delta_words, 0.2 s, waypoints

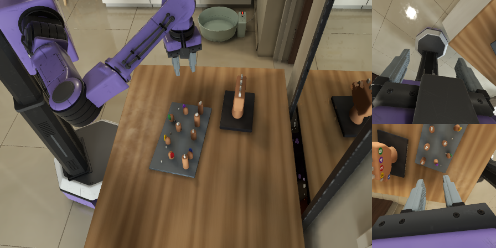R -41 638 670, 0 100 0, -96 0 -28, 36. L -215 507 1098, 0 100 0, 40 0 -92, 94. Base. Camera 1716, -5 81 59, 100 6 0

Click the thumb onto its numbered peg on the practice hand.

R left 11 down 42 near 20 ccw 37 L down 1 B501500500
